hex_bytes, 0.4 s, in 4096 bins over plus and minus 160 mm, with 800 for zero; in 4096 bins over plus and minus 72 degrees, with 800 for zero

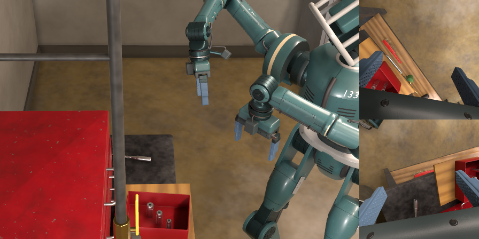R 118 1178 1509, 12 91 -39, 7 -40 -91, 110. L 261 1166 1269, 0 100 0, 74 0 -67, 110. Camera 1426, 2 65 76, 100 -4 0

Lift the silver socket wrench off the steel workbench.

6359698EB5ED869C3C000800800800800800800000
